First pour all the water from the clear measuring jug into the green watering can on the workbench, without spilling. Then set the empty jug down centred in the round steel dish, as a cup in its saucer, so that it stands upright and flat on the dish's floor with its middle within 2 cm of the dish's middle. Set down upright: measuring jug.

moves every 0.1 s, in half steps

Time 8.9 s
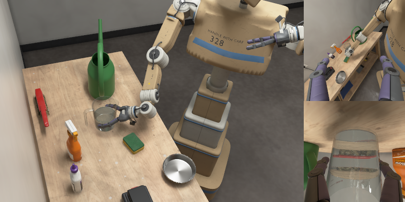C546 R464783495411543514485500401115t500429647i500560647e525725547 L616673511413546514534537586126t500575646i500426647e714675482

hold
Rt500518502i500462497
Ri500459496
Rt500516501i500458496
Rt500517501i500457495
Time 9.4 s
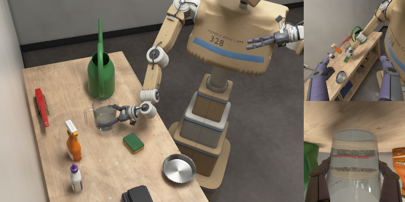C546 R464783495411543514485500401101t500439649i500556648e525725547 L616673511413546514534537586126t500575646i500426647e714675482

Rt500519502i500457495
Rt500520502i500456494
R499492504t500522503i500455494
R499488504501498498500t500523502i500453493
R501484502500490500500
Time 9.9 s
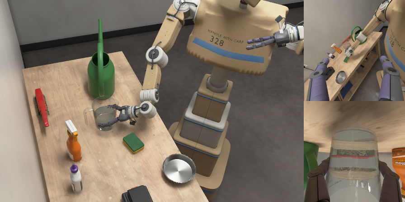C546 R464783495411544513485500401101t500439648i500556648e523725548 L616673510413546514534537586126t500575646i500426647e713675482

R503480503498480499500t500525502i500450492
R505484505500472500500
R507484506500466500500i500451492
R508488502500464500500
R506492502500464500500
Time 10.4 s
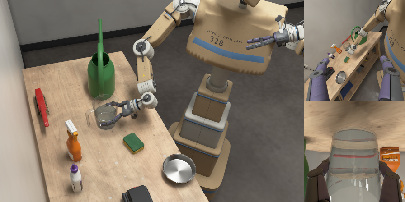C546 R465780494411544489512500401100t500439648i500556648e507725562 L615672511413546514534537586126t500575646i500426647e714675483

R506494502500462500500
R506492502500462500500
R506492502500464500500 L503498503
R506494500500462500500
R508496500498462499500
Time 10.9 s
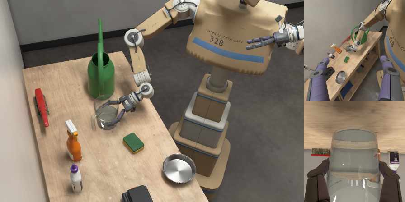C546 R466780493420544458547500412100t500439648i500556648e494717572 L615673511413546514534537586126t500575646i500426647e714675483

R508496502500464500500
R506498502500464500500
R506500502500464500500
R506504502500472500500
R504504501500480500500
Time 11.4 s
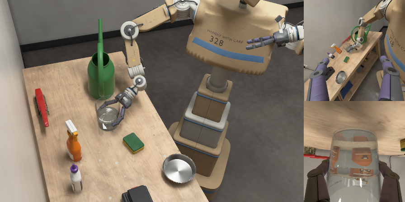C546 R468782492438544435572500431100t500439648i500556648e489710577 L615673511413546514534537586126t500575646i500426647e714675483

R504504501
R504502501t500517503i500463497
R504500501t500506501i500487501
Rt500499500i500501500
Rt500497500i500503500
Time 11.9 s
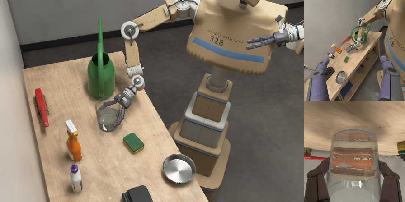C546 R468783492441543432575500434102t500438648i500557648e489710577 L616672511413546514534537586126t500575646i500426647e714675483

Rt500496500i500505500
Rt500491500i500515500
Rt500491499i500516499
Rt500490498i500510499
Rt500493497
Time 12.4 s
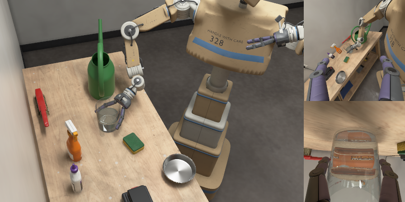C546 R468783492441544432575500434126t500425646i500574647e489710577 L616673511413546514534537586126t500575646i500426647e714675483

Rt500496498
R503496503t500499499
R508494508500504500500t500501500
R517488515500508500500
R527484522500516500500t500502501
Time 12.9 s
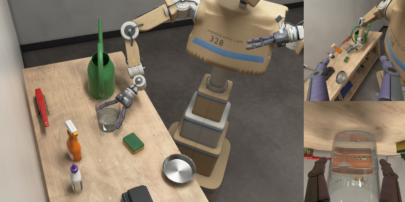C546 R470782493439544434573500432126t500422645i500574647e489710577 L615673511413546514534537586126t500575646i500426647e714675483

R531482525500522500500t500503501
R527488517500526500500
R517492506500530500500t500502501
R511494497500532500500
R508496494500534500500
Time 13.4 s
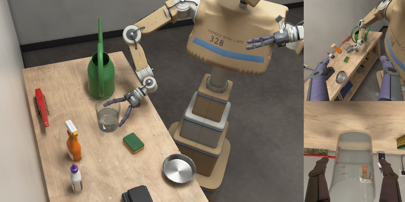C546 R475780496424544452554500416126t500425646i500574647e493715573 L616673511413546514534537586126t500575646i500426647e714675483

R505498495499534502500
R505498495499532502500
R505496495500526500500
R504496499500518500500
hold
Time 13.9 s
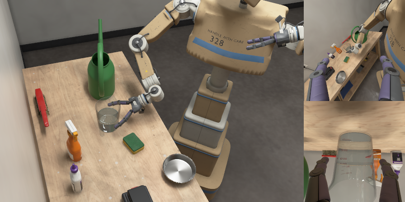C546 R476780496414544473530500405126t500425646i500574647e502723566 L616673511413546514534537586126t500575646i500426647e714675483

R501498502500502500500
hold
hold
R500496500
hold
R498498501500502500500
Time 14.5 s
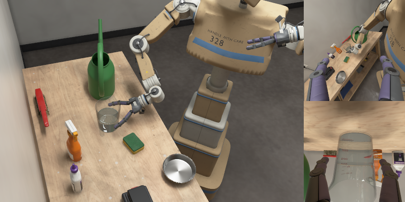C546 R476780495414544474529500404126t500425646i500574647e502724566 L616673511413546514534537586126t500575646i500426647e714675483

R490500499500504500500
R481506495500510500500
R469510494500516500500
R469512494500518500500
R476508496500512500500
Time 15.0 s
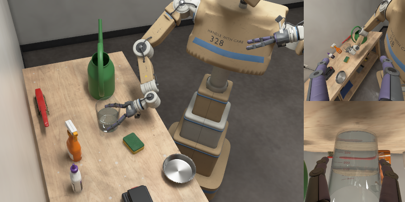C546 R469783494411544485517500401126t500425646i500574647e507727563 L616673511413546514534537586126t500575646i500426647e714675483

R487502501500508500500
R495498503
hold
hold
Ri500495500
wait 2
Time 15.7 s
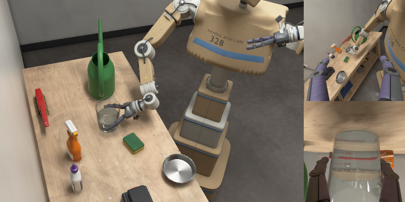C546 R468783494411544487515500401126t500425646i500571647e509728561 L616673511413546514534537586126t500575646i500426647e714675483

Ri500497499
Ri500496499
hold
Ri500495500
Ri500495500
Ri500495500
Ri500495500
Rt500512503i500483502
Rt500526506i500465501
